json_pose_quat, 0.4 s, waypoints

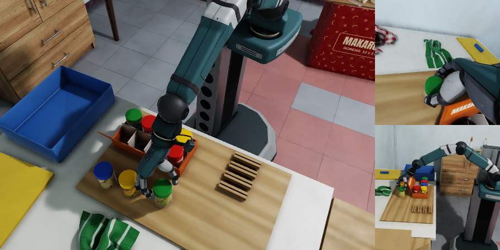R 149 -722 875, 39 -2 -92, -45 -88 -18, 59, tips 16 10 125, 21 83 125, 4 84 126. Base. Camera 428 -975 1632, -37 49 -79, 79 61 0
{"arm": {"position": [0.149, -0.722, 0.875], "rotation": [0.042, -0.948, 0.246, -0.196], "gripper": 0.059, "thumb": [0.016, 0.010, 0.125], "index": [0.021, 0.083, 0.125], "middle": [0.004, 0.084, 0.126]}, "base": [0.000, 0.000, 0.000]}

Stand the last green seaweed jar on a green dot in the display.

{"arm": {"position": [0.150, -0.722, 0.870], "rotation": [0.041, -0.948, 0.246, -0.196], "gripper": 0.035, "thumb": [0.016, 0.028, 0.123], "index": [0.021, 0.072, 0.125], "middle": [0.004, 0.077, 0.124]}}
